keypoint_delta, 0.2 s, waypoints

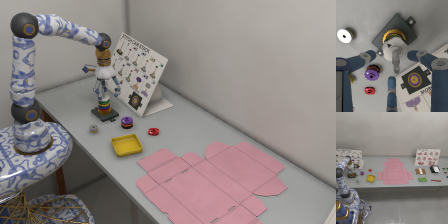R -266 820 1427, 0 100 0, 60 0 80, 64, tips 0 -41 146, 34 20 146, -34 20 146. Base. Camera 1719, 1 54 84, 100 -2 0

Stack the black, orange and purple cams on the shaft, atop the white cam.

R536505477497500497502501504t500500500i500500500m500500500
